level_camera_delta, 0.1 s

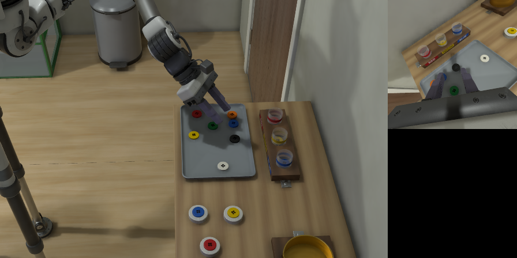R 70 899 934, 63 72 -30, -43 0 -90, 40. Base. Camera 975, 0 72 70, 100 0 0

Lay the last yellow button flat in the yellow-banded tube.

R454513490500500501500
